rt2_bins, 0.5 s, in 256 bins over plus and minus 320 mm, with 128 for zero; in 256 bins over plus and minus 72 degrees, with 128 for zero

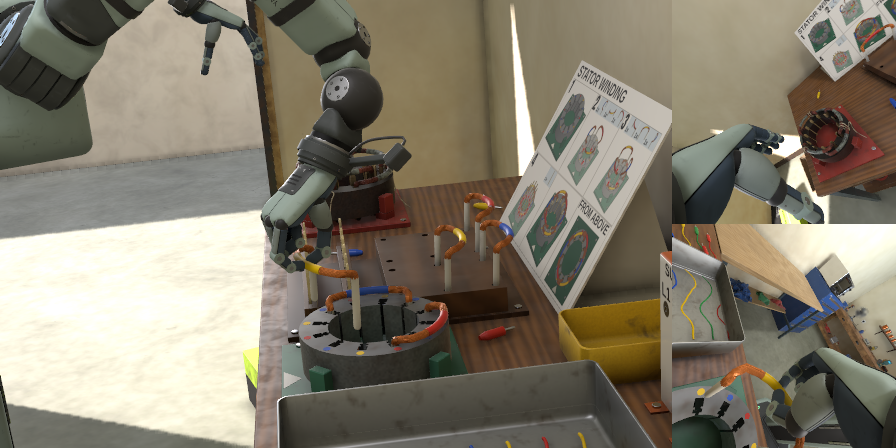R 287 -455 166, 1 1 -100, -98 -20 -1, 0, tips 15 29 90, 16 44 91, 6 38 52, -9 36 47. L 425 234 298, 1 0 -100, -100 0 -1, 81, tips 13 10 103, 18 -89 104, 3 -89 105, -11 -90 102. Base. Camera -48 -1507 574, 32 89 -31, 92 -37 -10

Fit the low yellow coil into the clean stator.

0 128 129 123 126 126 131 255 128 128 128 128 128 128 128 128 128 128 128 128 128 128 128 128 128 128 0 128 128 128 128 128 128 128 128 128 128 128 128 128 128 128
